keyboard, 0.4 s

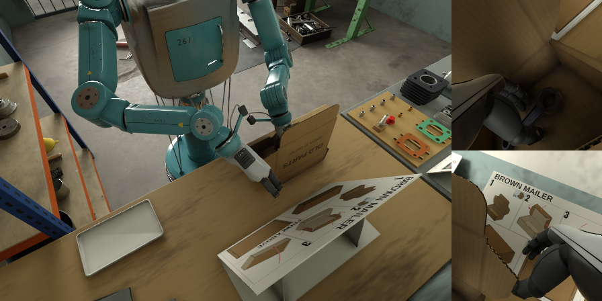R 94 571 336, 42 91 7, 52 -17 -84, 51, tips 13 14 124, 21 80 125, 4 80 125. L 181 705 498, 0 100 0, -59 0 81, 43, tips 14 -18 124, 21 -76 125, 4 -75 125. Base. Camera 722, -2 80 61, 100 3 0

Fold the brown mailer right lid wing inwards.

R> d9 r4 w44 i6 q1 l6 x13 thumb 0 5 0 index 0 -6 0 middle 0 -6 0 L> x5 thumb 1 -1 0 index -1 0 1
